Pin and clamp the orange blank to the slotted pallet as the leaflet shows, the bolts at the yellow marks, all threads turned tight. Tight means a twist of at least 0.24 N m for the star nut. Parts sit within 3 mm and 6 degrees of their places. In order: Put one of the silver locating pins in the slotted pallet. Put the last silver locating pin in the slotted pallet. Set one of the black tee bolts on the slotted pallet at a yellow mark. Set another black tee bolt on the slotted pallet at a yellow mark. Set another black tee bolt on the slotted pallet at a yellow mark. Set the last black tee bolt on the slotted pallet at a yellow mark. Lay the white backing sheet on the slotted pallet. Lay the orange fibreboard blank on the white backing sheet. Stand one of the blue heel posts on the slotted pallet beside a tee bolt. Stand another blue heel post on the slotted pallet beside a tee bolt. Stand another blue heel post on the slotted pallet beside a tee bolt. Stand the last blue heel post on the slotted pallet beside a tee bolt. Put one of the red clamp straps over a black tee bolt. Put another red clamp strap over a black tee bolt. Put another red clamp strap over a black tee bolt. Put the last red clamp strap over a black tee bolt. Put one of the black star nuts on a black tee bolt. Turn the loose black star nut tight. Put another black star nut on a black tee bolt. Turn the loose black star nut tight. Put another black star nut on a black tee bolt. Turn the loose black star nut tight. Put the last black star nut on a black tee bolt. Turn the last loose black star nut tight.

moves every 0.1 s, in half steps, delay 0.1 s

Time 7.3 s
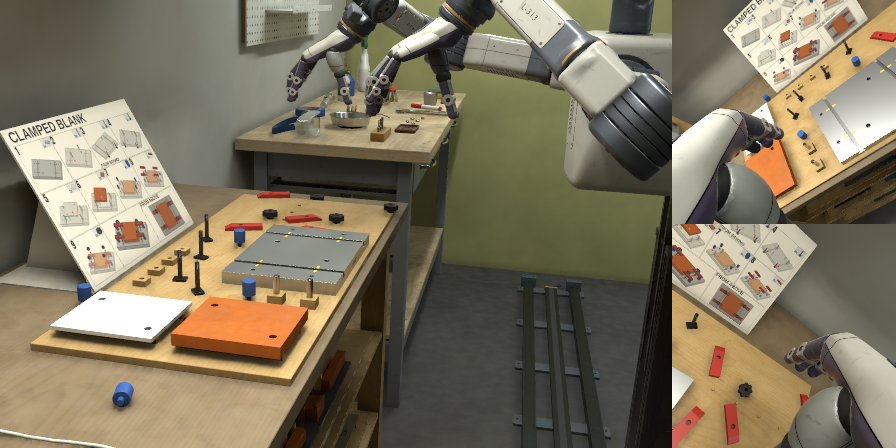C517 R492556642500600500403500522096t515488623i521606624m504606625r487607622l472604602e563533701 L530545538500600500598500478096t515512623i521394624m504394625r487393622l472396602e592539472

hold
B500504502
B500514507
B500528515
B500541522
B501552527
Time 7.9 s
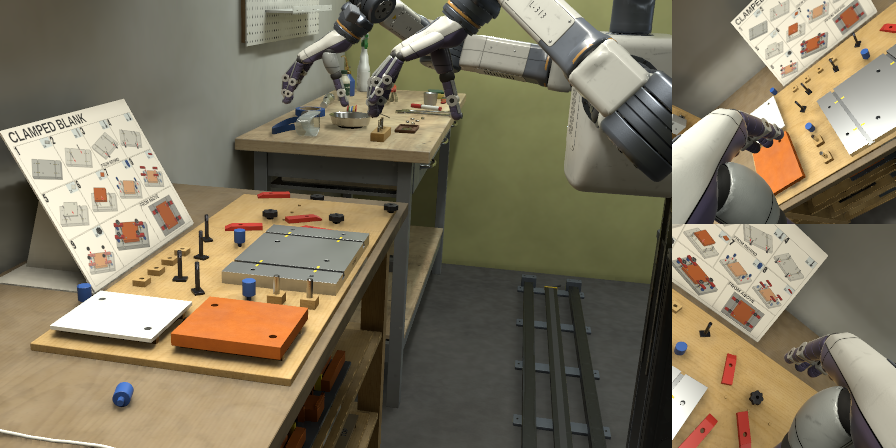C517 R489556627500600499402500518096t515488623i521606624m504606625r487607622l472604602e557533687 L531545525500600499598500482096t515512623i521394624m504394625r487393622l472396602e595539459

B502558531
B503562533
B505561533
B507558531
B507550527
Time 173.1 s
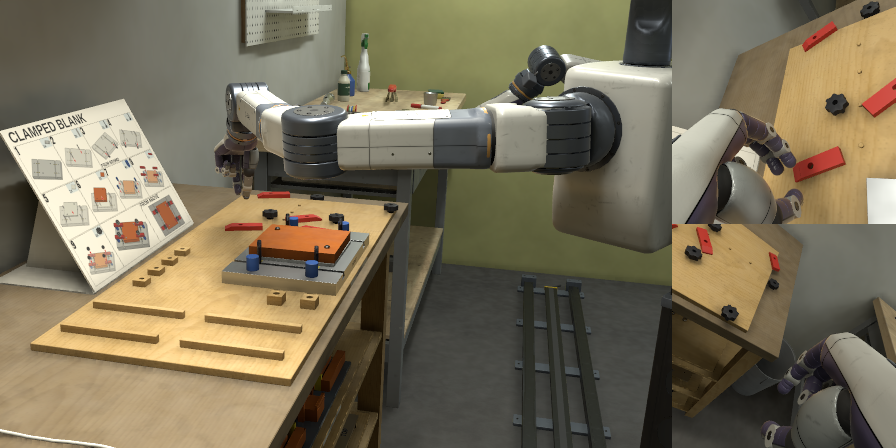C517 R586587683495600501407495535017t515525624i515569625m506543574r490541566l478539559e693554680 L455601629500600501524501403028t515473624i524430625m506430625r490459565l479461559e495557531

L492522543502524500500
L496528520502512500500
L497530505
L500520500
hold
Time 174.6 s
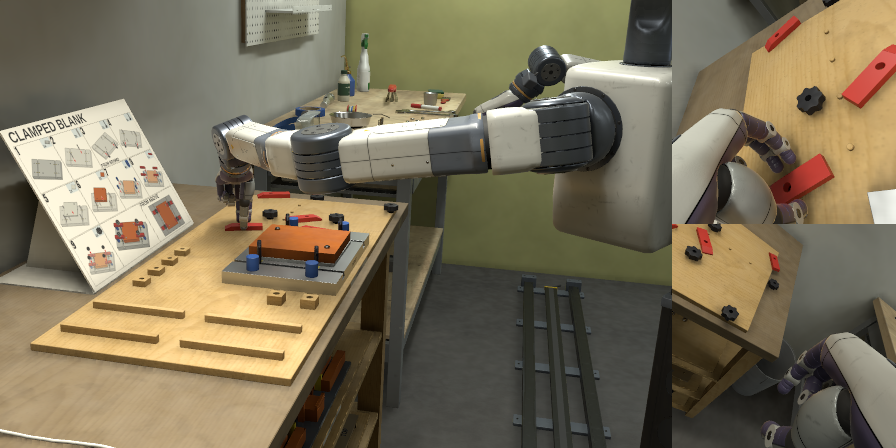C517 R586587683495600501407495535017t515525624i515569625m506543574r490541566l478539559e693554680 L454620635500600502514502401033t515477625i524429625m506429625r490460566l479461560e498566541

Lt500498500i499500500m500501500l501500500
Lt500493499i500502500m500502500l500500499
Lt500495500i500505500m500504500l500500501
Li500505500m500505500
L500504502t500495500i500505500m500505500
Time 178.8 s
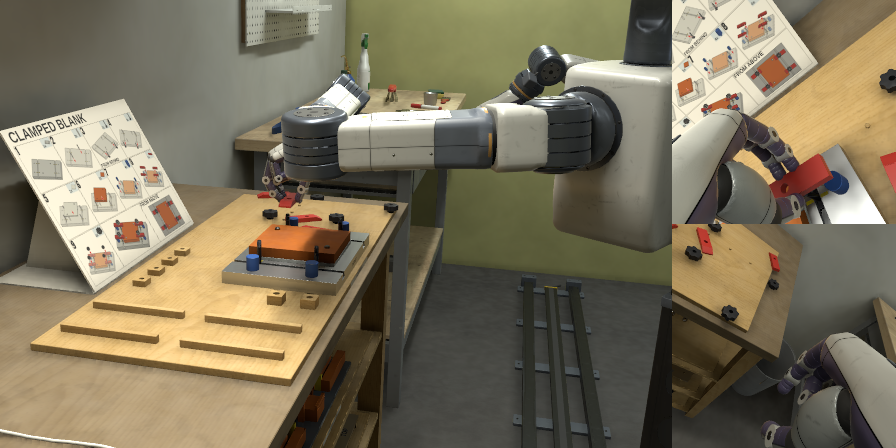C517 R586587683495600501407495535017t515525624i515569625m506543574r490541566l478539559e693555680 L479601612498600500598502480018t514471625i524438625m506438625r490458556l478458551e495558524

L498524502t504473490m499513494r500499500e501504506
L500520500500500502500e500504500
L500514500e500502500
L500510500
hold
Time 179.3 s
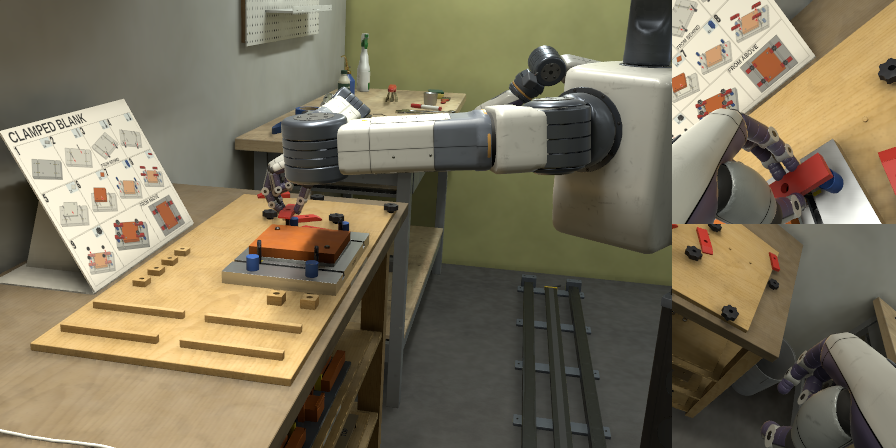C517 R586587683495600501407495535017t515525624i515569625m506543574r490541566l478539559e693555680 L479606612497600499598503480018t515471625i524438625m506438625r490457556l478458551e495559524

hold
hold
L500504500
L502512498
L502516498
L500514500t502480494i498510497m500510496
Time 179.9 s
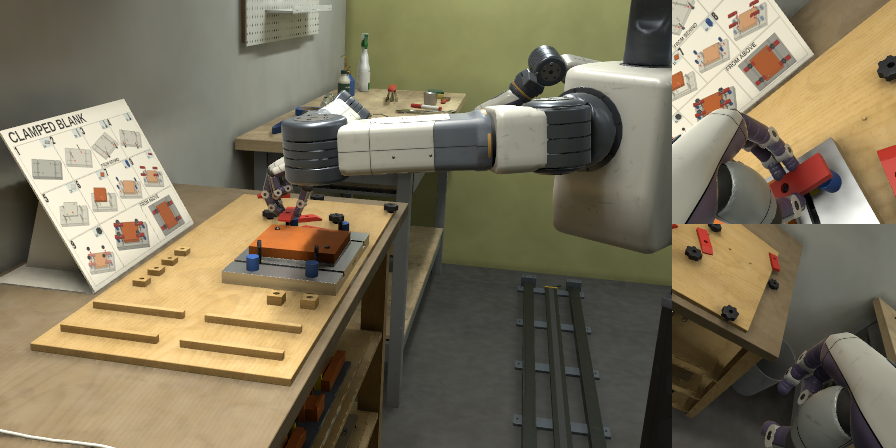C517 R586587683495600501407495535017t515525624i515569625m506543574r490541566l478539559e693555680 L479608612497600499598503480018t515471625i524438625m506438625r490457556l478458551e495560524

L500510500t501493498i499503499m500503499
Lt500501500i500499500m500499500
Lt500503500i500497500m500497500
Lt500505500i500495500m500495500
Lt500506500i500493500m500492500r500500503l501502502
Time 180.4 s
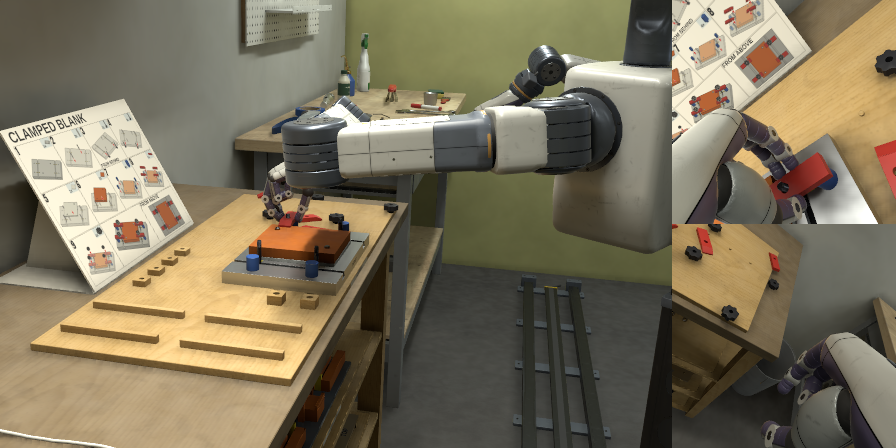C517 R586587683495600501407495535017t515525624i515569625m506543574r490541566l478539559e693555680 L479609612497600499598503480023t515474625i524435625m506436625r490457556l478458551e495560524

Lt500504500m500494500r500501504l501503503
Lt500501500i500497500m500497500r500502507l501502506
Lt500499500r500501504l500501505
Lr500499503
Lr500500502l500500503
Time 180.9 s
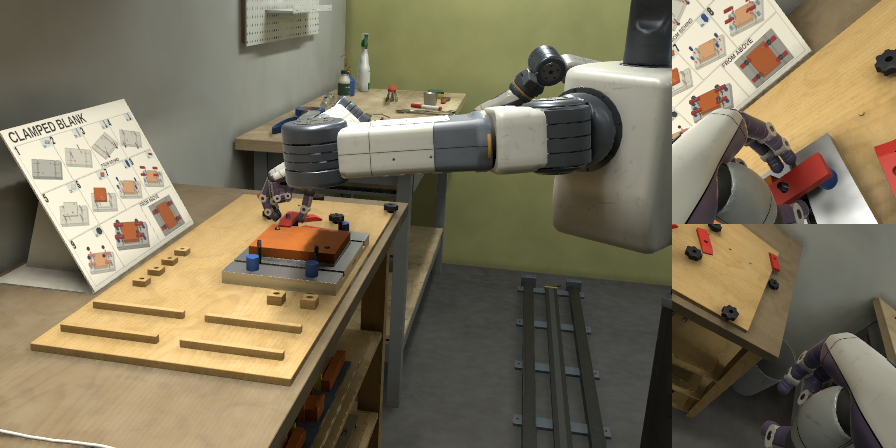C517 R586587683495600501407495535017t515525624i515569625m506543574r490541566l478539559e693555680 L479609612497600499598503480033t515478625i524429625m506429625r490459563l479461557e495560524

hold
hold
L500488500t500501500m500499500r500501501
L500474500r500501501
L501462504500510500500r500501502
L504460509500524500500
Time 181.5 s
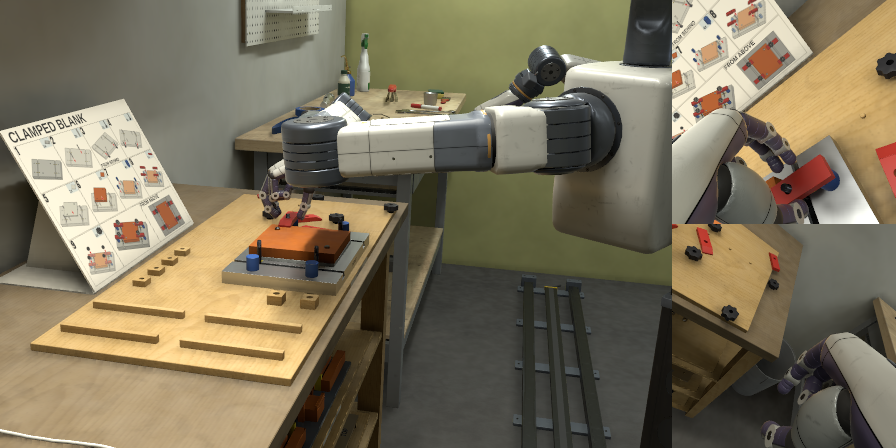C517 R586587683495600501407495535017t515525624i515569625m506543574r490541566l478539559e693555680 L479606612497600499598503480034t515478625i524429625m506429625r490460565l479461559e495559524

L508470518500548500500
L514488528500570498500e500490471
L515498534500586498500e501492469
L516500537500594498500
L516500538500598498500
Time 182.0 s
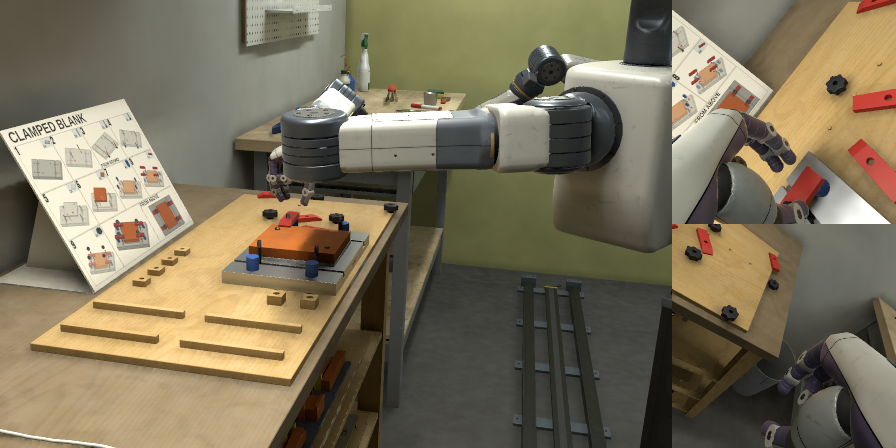C517 R586587682495600501407495535017t515525624i515569625m506543574r490541566l478539559e693555680 L482601618498600500574502432034t515478625i524429625m506428625r490460566l479461560e495556518

L518500539500600498500
L516500538502596498500
L516500538502594498500
L516500538500590498500
L514502536500586498500
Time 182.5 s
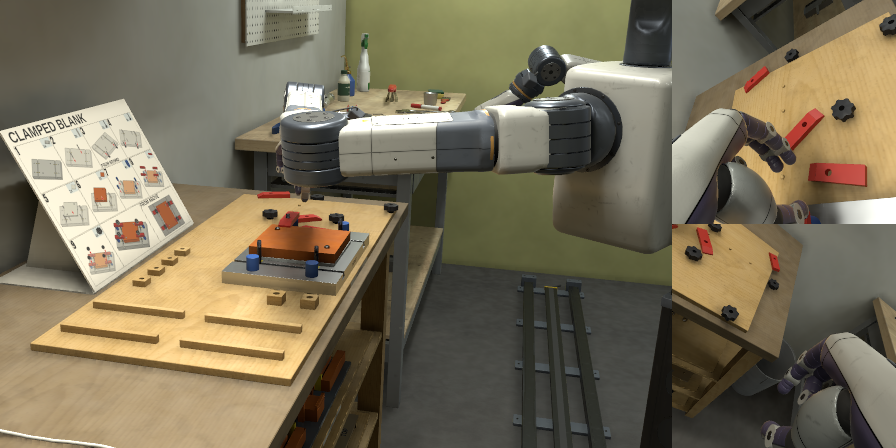C517 R586587682495600501407495535017t515525624i515569625m506543574r490541566l478539559e693555680 L486601628499600501499501400034t515478625i524429625m506428625r490460566l479461560e495559524

L512512527502568498500
L508524518502546498500
L504530509500524500500e505512524
L502530502e502506509
L500520500
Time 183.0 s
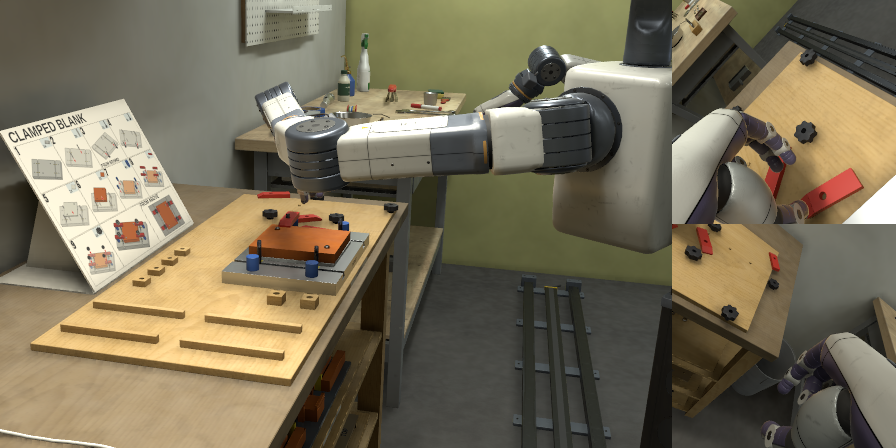C517 R586587683495600501407495535017t515525624i515569625m506543574r490541566l478539559e693555680 L489606633501600501456502410034t515478625i524429625m506428625r490460566l479461560e496563534

hold
hold
L500500500
hold
L500504500
L500510500
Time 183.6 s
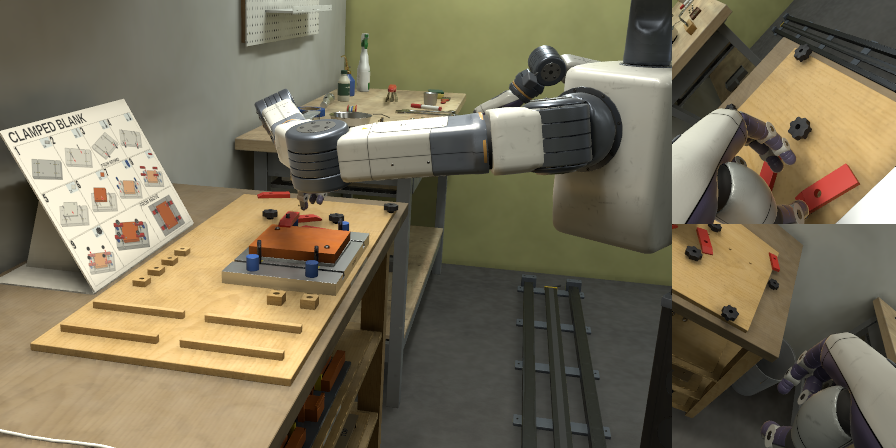C517 R586587683495600501407495535017t515525624i515569625m506543574r490541566l478539559e693555680 L489608633501600501457501410034t515478625i524429625m506428625r490460566l479461560e496564534

L500522500500498500500
L500536500
L500544500500498500500
L500546500
L500540500
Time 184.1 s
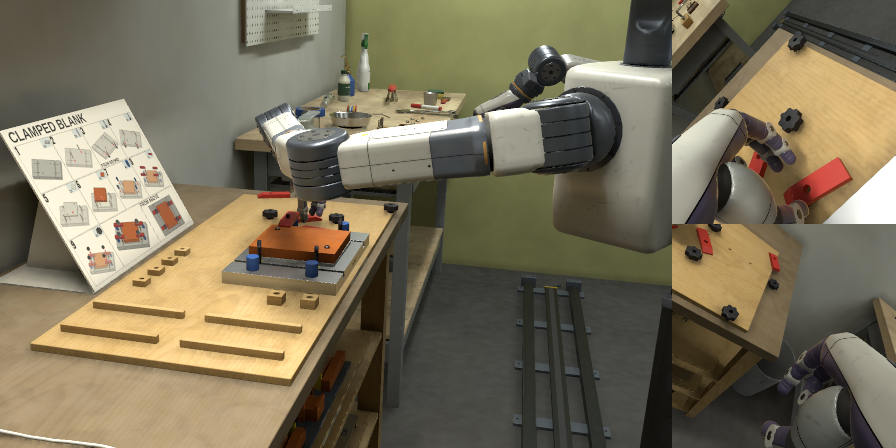C517 R586587683495600501407495535017t515525624i515569625m506543574r490541566l478539559e693555680 L489616633501600501458501409034t515478625i524429625m506428625r490460566l479461560e497568534

L500532500
L500520500t500496499i500502499m500502499
L500510500t501490498i500504499m500504499r500499498l500500499
L500504500t500495500i500502500m500502500r500499500l501500500
Lt501490498i500504500m500504499r500499498l500500498
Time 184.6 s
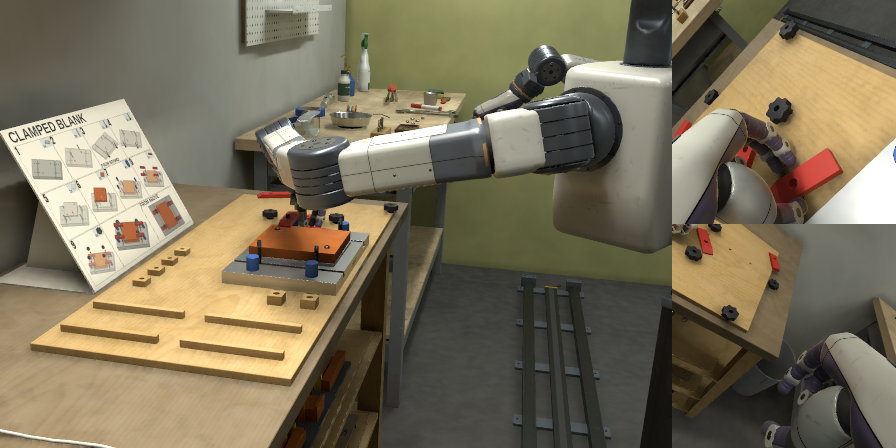C517 R586587682495600501407495535017t515525624i515569625m506543574r490541566l478539559e693555680 L489621633501600501458501409026t515473624i523432625m506431625r490460565l479461559e497570534

Lt501485496i499507499m500507498r500500497l501500497
Lt502476492i499512497m499511496
Lm499510497r500500497l501500497
Li499511497m499510497r500500497
Lt502479493l500500498
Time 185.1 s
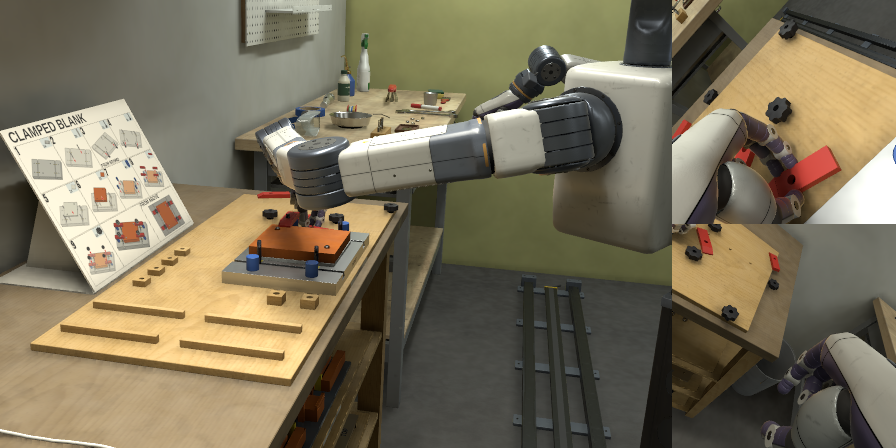C517 R586587682495600501407495535017t515525624i515569625m506543574r490541566l478539559e693555680 L489621633501600501458501409019t515469623i524435625m506435624r491460561l479461555e497570534

Li498511497m500510497r499500497l500500498
Ll500500498
Lm500510496r500499497l500499498
hold
L500496500
L500484500r499499499l500499499
L500458502
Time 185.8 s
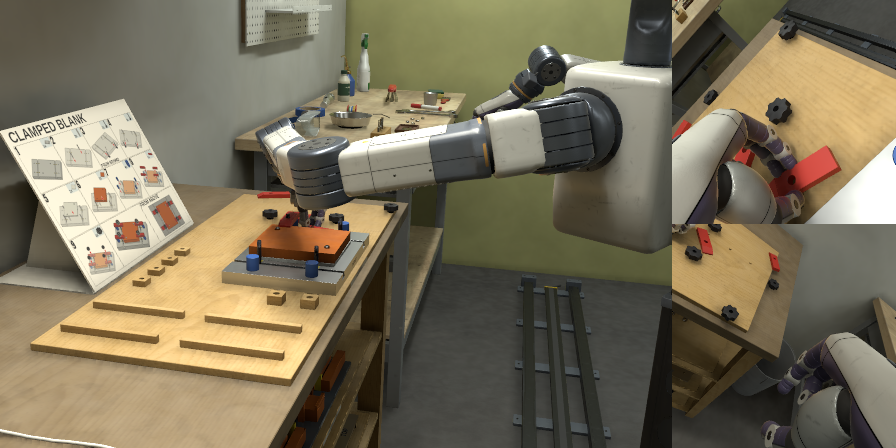C517 R586587683495600501407495535017t515525624i515569625m506543574r490541566l478539559e693555680 L489620633501600501458501409019t515469623i523435625m506435624r490459557l479460552e497570534

L500428500e492462498
L502414492500504500500r500499499l500499499
L503420476500512500500
L505442452500526500500
L506464421500542500500
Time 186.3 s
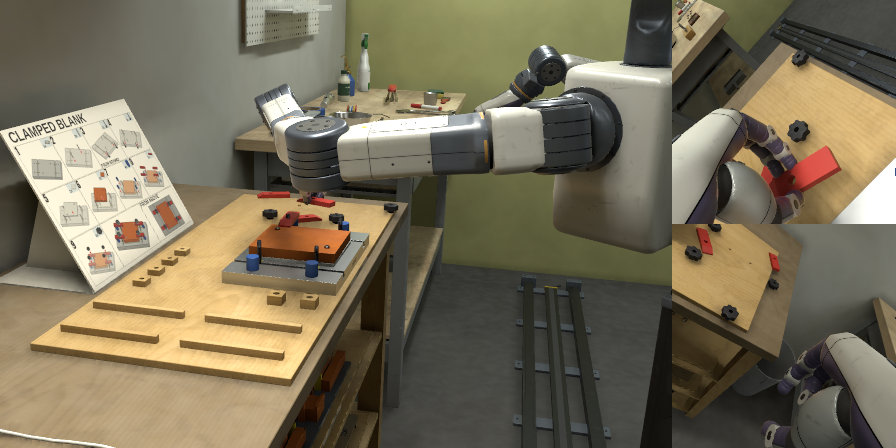C517 R586587683495600501407495535017t515525624i515569625m506543574r490541566l478539559e693555680 L489602629500600501450501413019t515469623i523435625m506435624r490458556l478458551e495562530

L509480395498556498500
L512488376498568498500
L514488368500574500500e500490438
L514486366500574500500
L515486364498574500500
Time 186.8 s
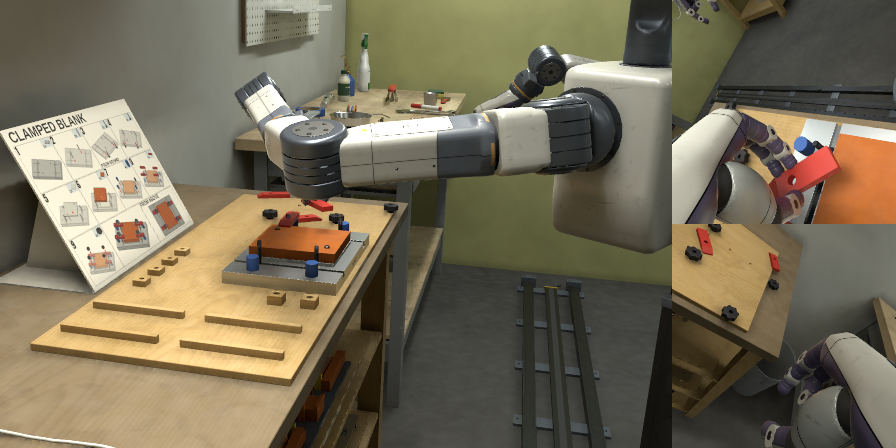C517 R586587683495600501407495535017t515525624i515569625m506543574r490541566l478539559e693555680 L492598598500600502411501454019t515469623i523435625m506435624r490458556l478458551e495560515

L513486363498574498500
L511486369498572498500
L512488384498564500500
L511496406496552499500
L507506432496538499500
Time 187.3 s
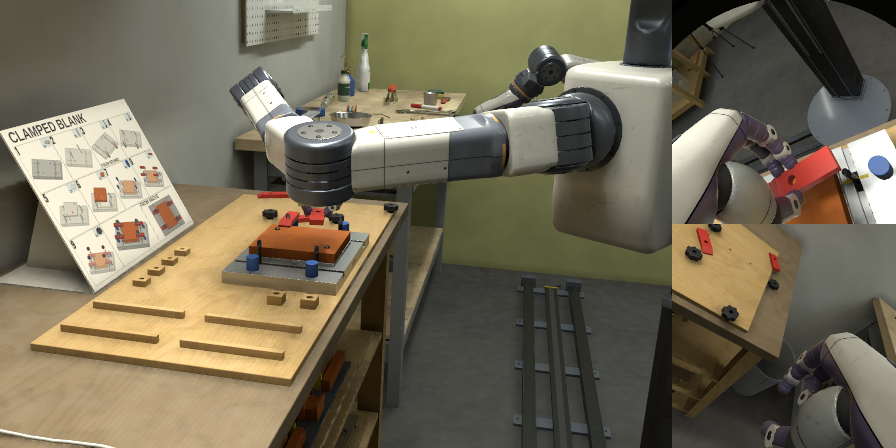C517 R586587682495600501407495535017t515525624i515569625m506543574r490541566l478539559e693555680 L495595568501600501400501509019t515469623i523435625m506435624r490458556l478458551e498559500

L503518458498524500500
L501526480498512500500
L499526494
L500516500
hold
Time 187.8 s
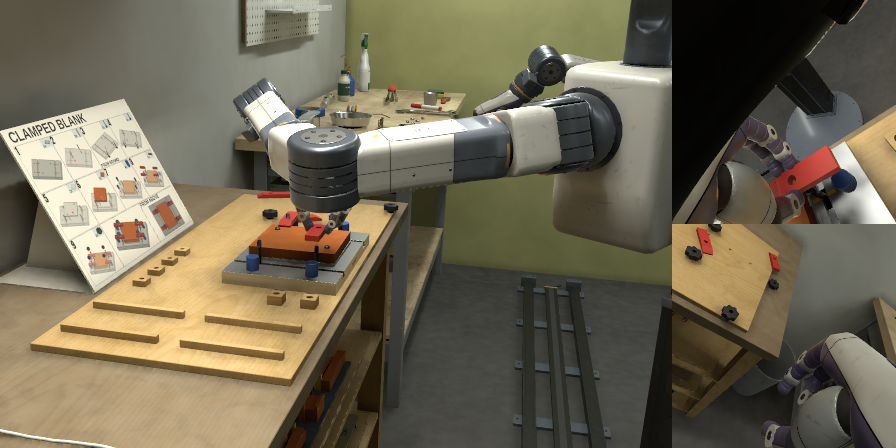C517 R586587683495600501407495535017t515525624i515569625m506543574r490541566l478539559e693555680 L495599562501600500402501520019t515469623i523435625m506435624r490458556l478458551e499560497

hold
L498510502500498498500e500498498
L496522501501496496500t501479492
L494526501
L496524501500498498500
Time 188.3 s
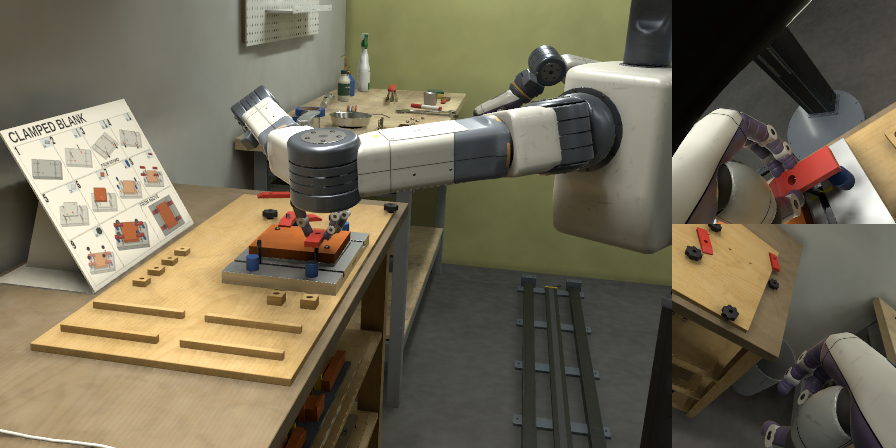C517 R586587683495600501407495535017t515525624i515569625m506543574r490541566l478539559e693555680 L494603562503600500402503518018t515469623i523435625m506435624r490458556l478458551e499561497

L498520502
L500516500
hold
hold
L500500500
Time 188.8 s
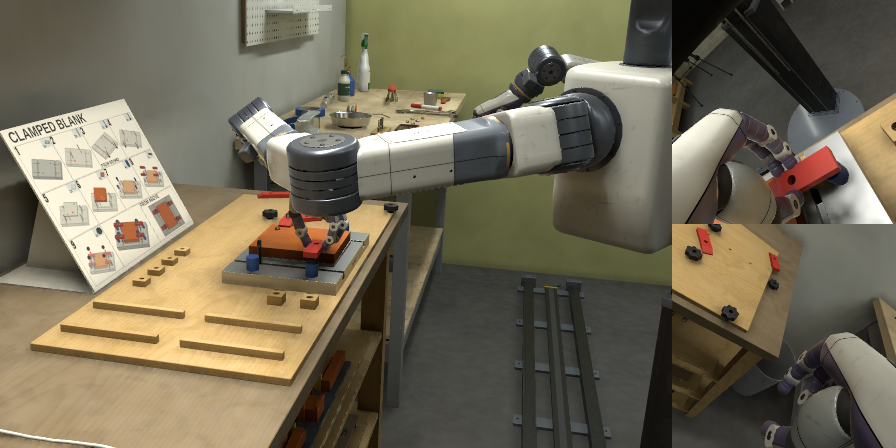C517 R586587683495600501407495535017t515525624i515569625m506543574r490541566l478539559e693555680 L494606562503600500402503518018t515468623i523435625m506435624r490458556l478458551e499562497

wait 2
L500506500
L500512500
L500516500
L500514500t500484495i500509497m500508497
L500510500t500495498i500503499m500503499
Lt500501500i500499500m500499500
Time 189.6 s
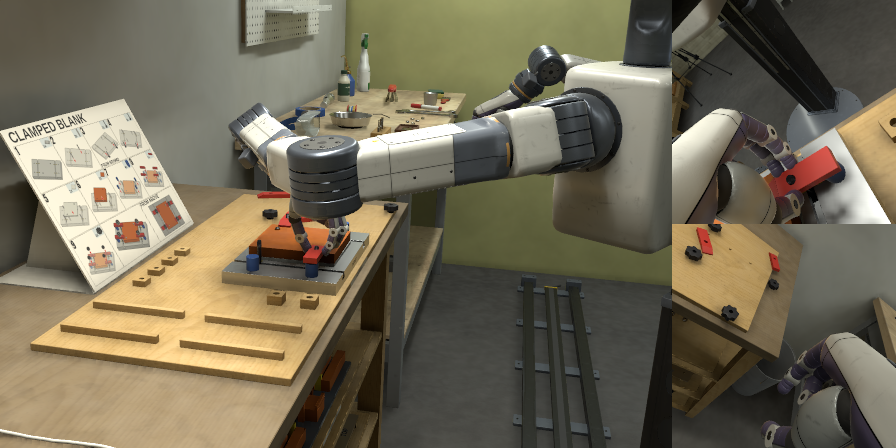C517 R586587683495600501407495535017t515525624i515569625m506543574r490541566l478539559e693555680 L494609562504600500402503518019t515469623i524435625m506434625r490458556l478458551e499563497

Lt500503500i499496500m500497500
Lt500503500i499496500m500496500
hold
Lt500503500i500499500m500499500r500500501l500500501
Lt500503500i501499500r500500503l500502504
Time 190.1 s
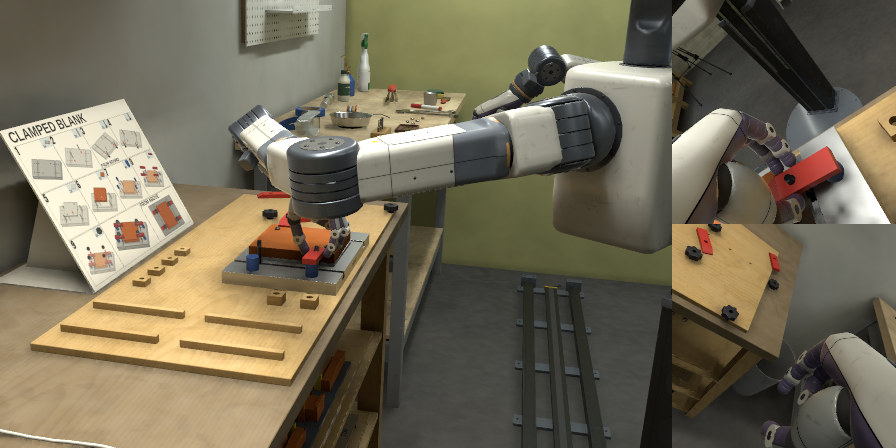C517 R586587683495600501407495535017t515525624i515569625m506543574r490541566l478539559e693555680 L494610562503600500402503518027t514473623i522431625m506430625r490458556l478458551e499563497

Lt500503501m500500501r500501503l500501503
Lr500502507l501502505
Lt501502501l501500503
Lm500499500r500500504l500500503
Lr500500502l500500502
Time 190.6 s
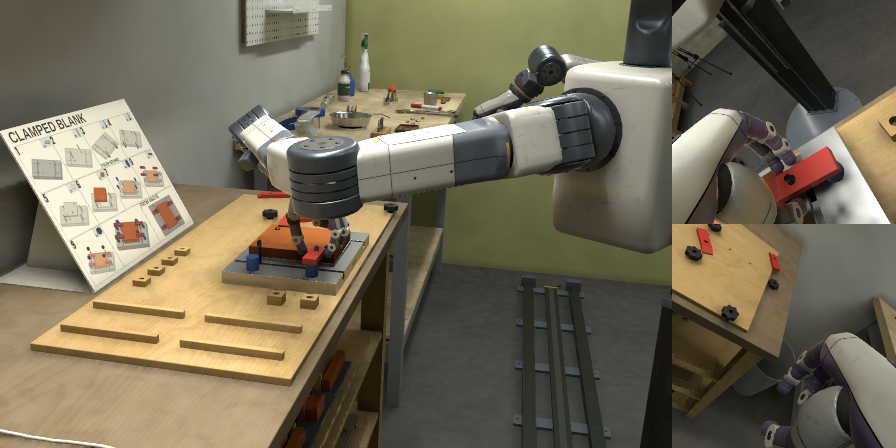C517 R586587683495600501407495535017t515525624i515569625m506543574r490541566l478539559e693555680 L494609562503600500402503518032t515477624i523430625m506430626r490459564l478460557e499563497

Lr500500502
L500492500t500501500i500498501m500499500
L500480500l501500501
L501468506500496500500i500499500
L498458516500490500500
L496464536500476500500l500501501
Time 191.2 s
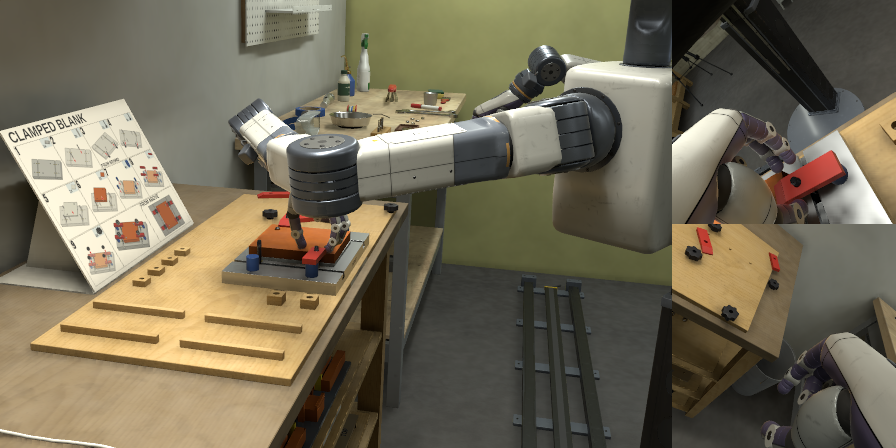C517 R586587683495600501407495535017t515525624i515569625m506543574r490541566l478539559e693555680 L494605563503600500401503516034t515478624i523429625m506429625r490460566l479460559e499562498

L492480562500458500500e492494525
L490496590498440500500e490496537
L487500612498426500500
L486500626500416500500
L484500632500412502500
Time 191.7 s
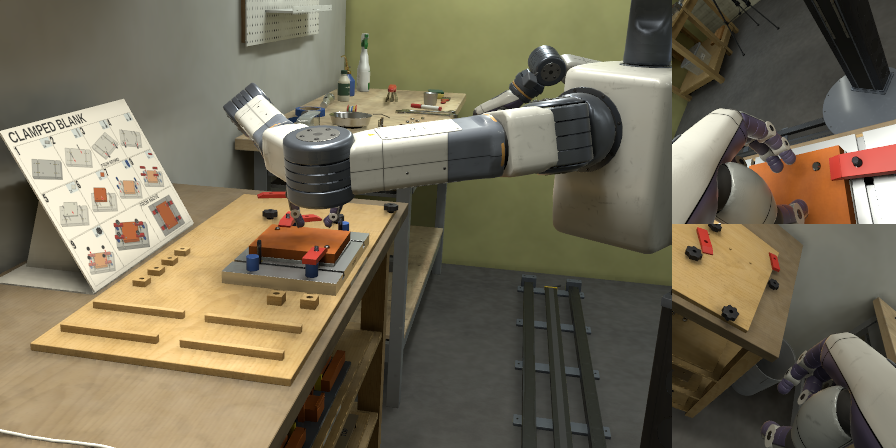C517 R586587683495600501407495535017t515525624i515569625m506543574r490541566l478539559e693555680 L492601583504600500405503470034t515478624i523429625m506429625r490460566l479461559e496561507

L484500634502408502500
L484500634502410502500e494496544
L486500634502410502500
L485500636502408502500
L486500634502410502500
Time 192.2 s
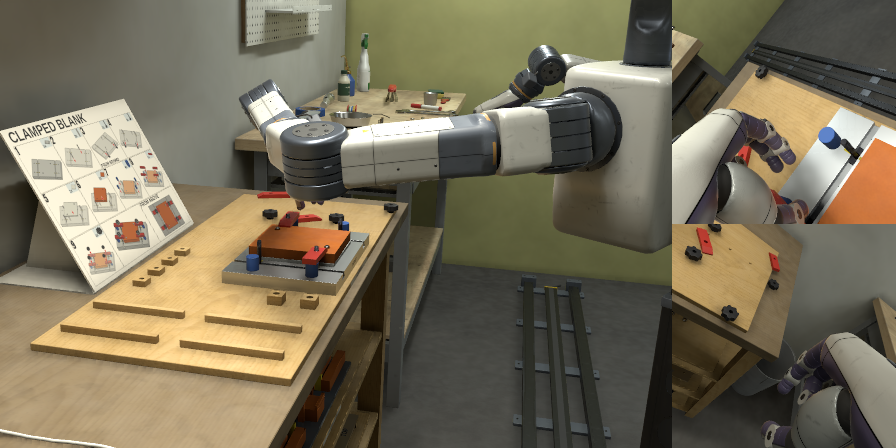C517 R586587682495600501407495535017t515525624i515569625m506543574r490541566l478539559e693555680 L488601617502600501454501411034t515478624i523429625m506429625r490460566l479461559e495561521

L484500632502412502500
L486500624502418502500e506474592
L488500608502428502500
L491504584501444504500
L493516556501462504500
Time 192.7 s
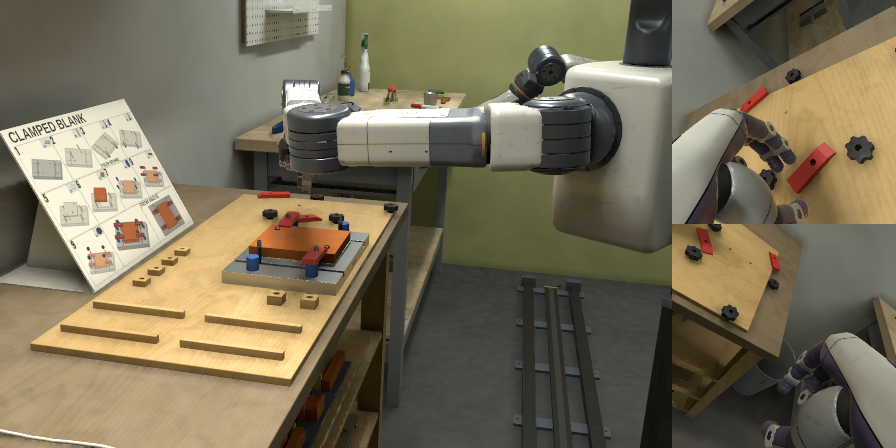C517 R586587683495600501407495535017t515525624i515569625m506543574r490541566l478539559e693555680 L485601647501600501522501402034t515478624i523429625m506429625r490460566l479461559e497556543

L495526530502478502500
L497534512
L500528502500496500500
hold
hold
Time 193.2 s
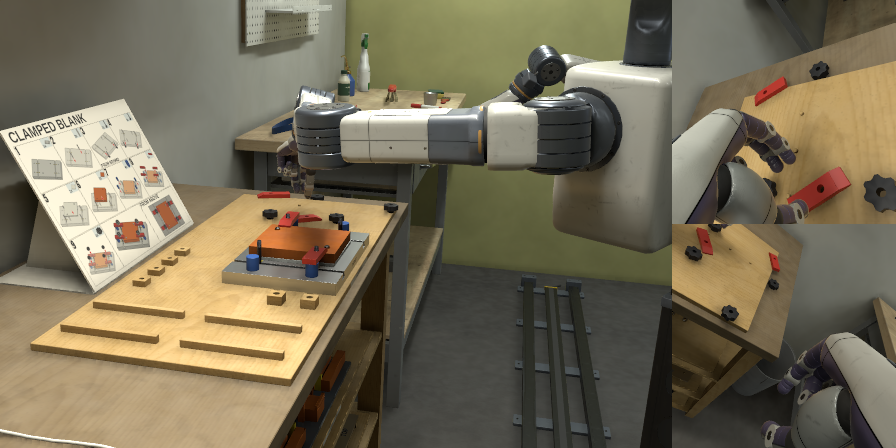C517 R586587682495600501407495535017t515525624i515569625m506543574r490541566l478539559e693555680 L485608653500600501536501407034t515478624i523429625m506429625r490460566l479461559e498558547

hold
L500506500
L498516502500498502500
L500532502500494500500
L502542502500494500500
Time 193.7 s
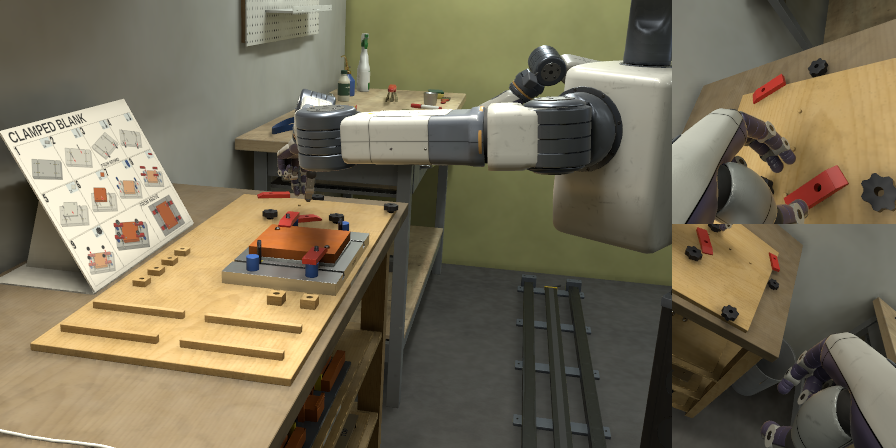C517 R586587683495600501407495535017t515525624i515569625m506543574r490541566l478539559e693555680 L484609653499600501537501407034t515478624i523429625m506429625r490460566l479461559e499560547

L500548500500496500500e502514500
Re500494500 L500544500
L500534500
L500524500t500499500m500501500
L498516500t500493499i500502500m500504499
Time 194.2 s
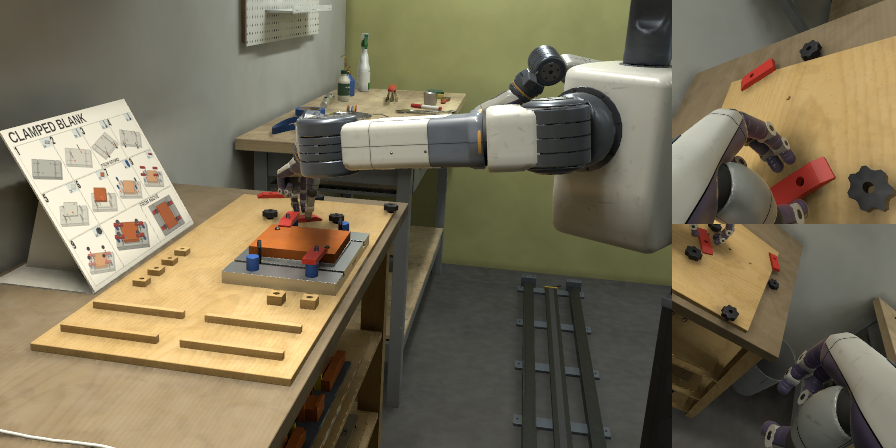C517 R586587683495600501407495535017t515525624i515569625m506543574r490541566l478539559e693554680 L485620653500600501539501408034t515478624i523429625m506429625r490460566l479461559e499563548

Lt500498500m500502500
Lt500490498i500504499m500504498r500500499l500500499
Lt501485497i499507499m500507498r500500497l501500497
Lt502478494i499510498m500510497
Lt502480494i499509498m499510497r500500497l501499497
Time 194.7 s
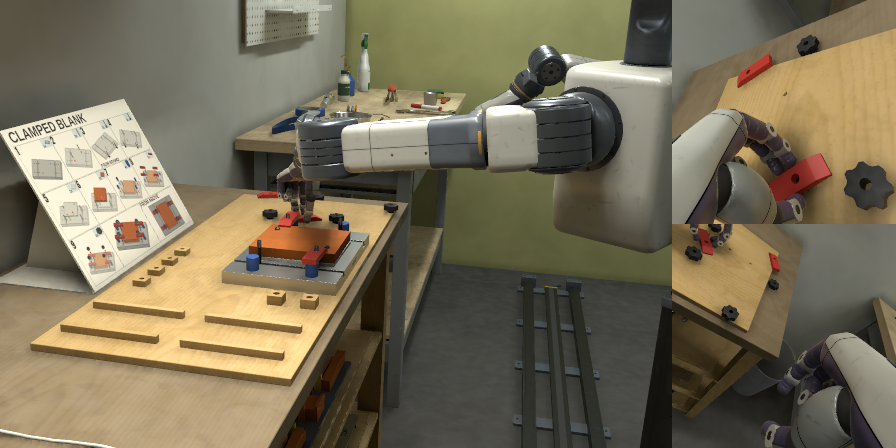C517 R586587683495600501407495535017t515525624i515569625m506543574r490541566l478539559e693554680 L484621653500600501539501408020t515469623i523434625m506434624r490460564l479461558e499563548

Lt502479492i499511497m499511496r500500497l501499497
hold
L500502500m500511496r500500497l500500498
Li499511497r500500497l500500498
Ll500500498
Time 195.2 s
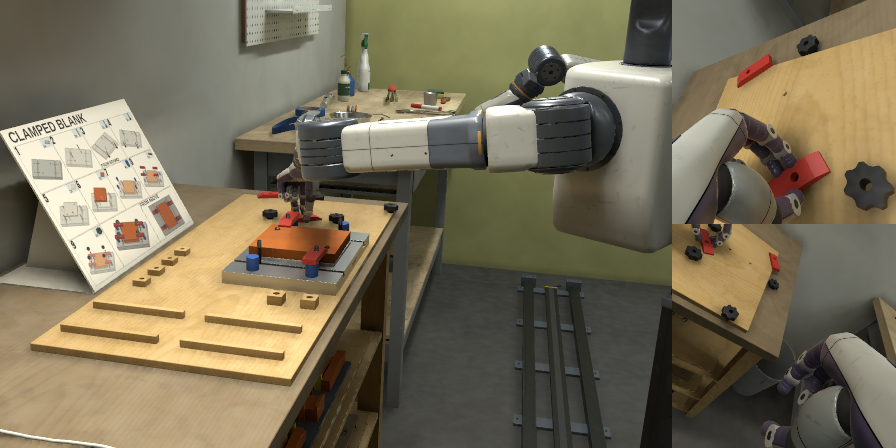C517 R586587683495600501407495535017t515525624i515569625m506543574r490541566l478539559e693554680 L484621653500600501539501408018t516468623i523434625m506435624r490460559l479460554e499564548

hold
Lr500499498l500499499
L500494500
L500480500
L500454502
L500426500500498500500t501480493r499499499l500499499
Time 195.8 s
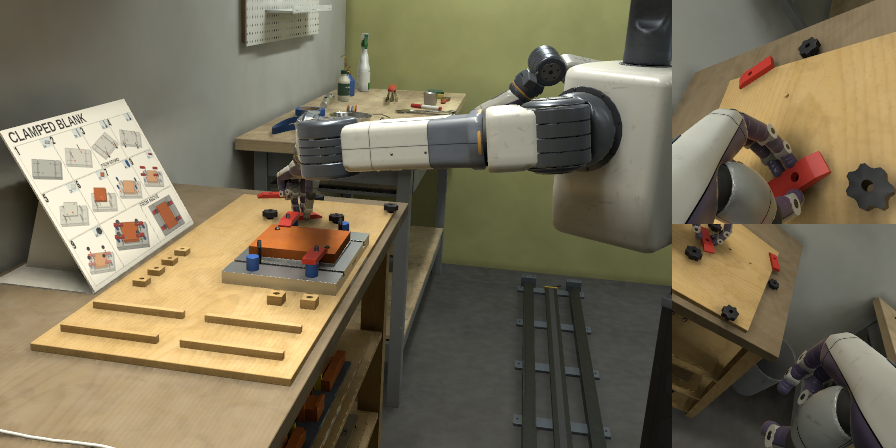C517 R586587683495600501407495535017t515525624i515569625m506543574r490541566l478539559e693554680 L484617653500600501539501408018t516468623i523434625m506435624r490459557l479459552e499562548

L498416489500496500500
L496420472500492500500
L492444443500482500500
L485468411500472500500
L479484386500464500500e484482400
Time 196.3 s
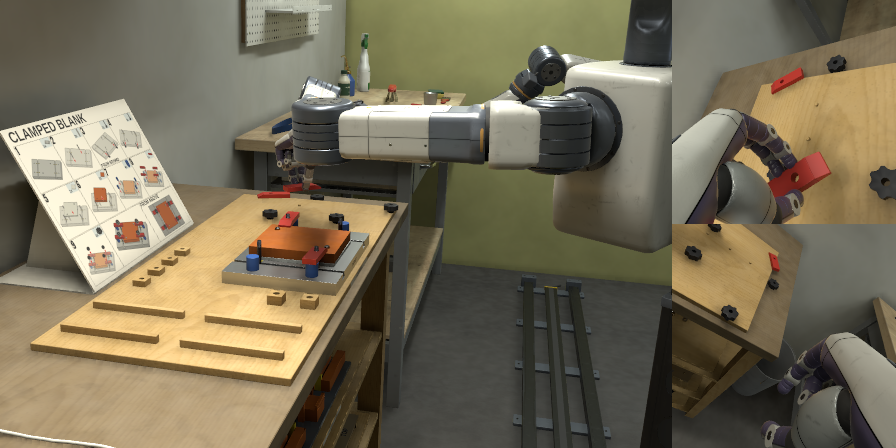C517 R586587683495600500407495535017t515525624i515569625m506543574r490541566l478539559e693554680 L483601643499600501550502413019t515468623i523435625m506435624r490458556l478458551e496555537

L477488374500460500500
L479488366498458500500
L478488364498458500500
L478488364498458498500
L478490364500458498500e518490393
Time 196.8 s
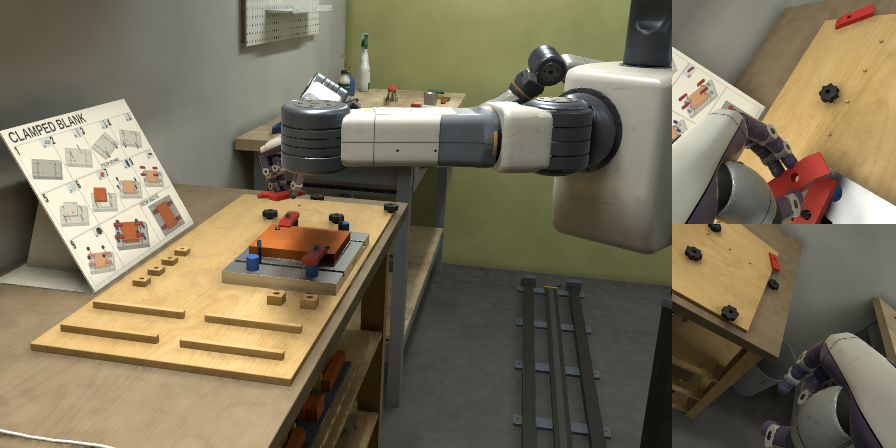C517 R586587683495600501407495535017t515525624i515569625m506543574r490541566l478539559e693554680 L477598610499600501577502436019t515468623i523435625m506435624r490458556l478458551e495553509

L478490364498456500500
L478490364498458500500
L478490370498460500500
L478490378498462500500
L484496400498468500500
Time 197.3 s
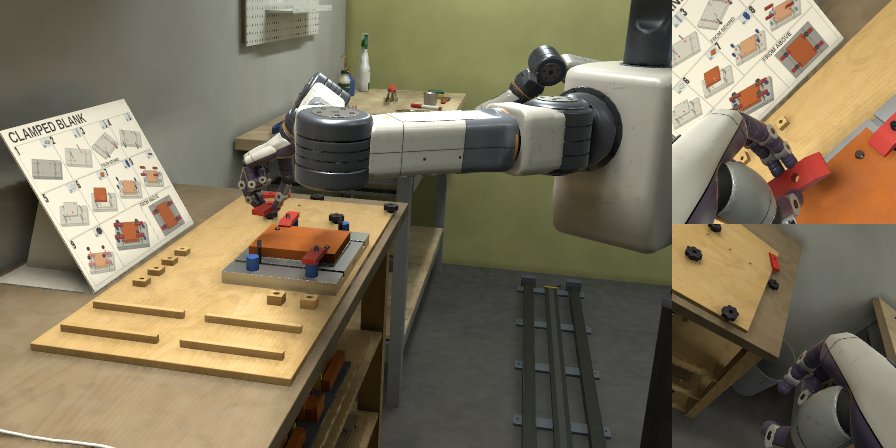C517 R586587682495600501407495535017t515525624i515569625m506543574r490541566l478539559e693554680 L471595576498600501595502468019t515468623i523435625m506435624r490458556l478458551e503551484

L488506427498476500500
L491518457498486500500
L496528483
L499526496
hold
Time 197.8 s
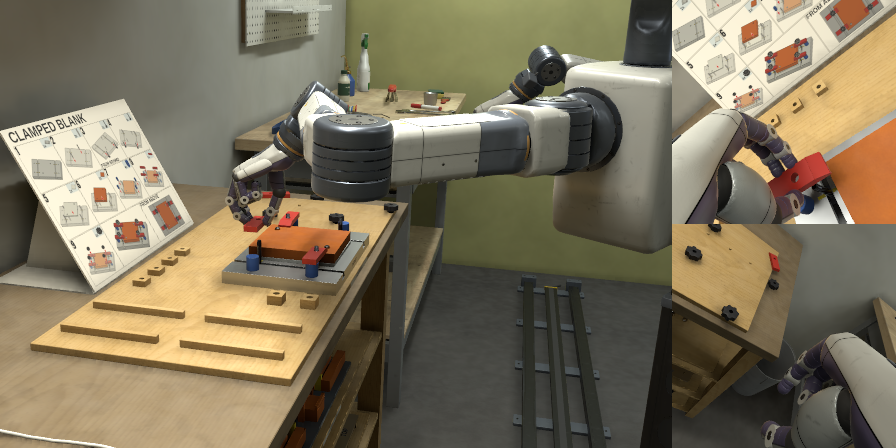C517 R586587683495600501407495535017t515525624i515569625m506543574r490541566l478539559e693554680 L469599566498600500598502479019t515468623i523435625m506435624r490458556l478458551e507552477

hold
L500500500
hold
L500502500
L500512500502500500500
L502522500503502503500
L502526500503504503500
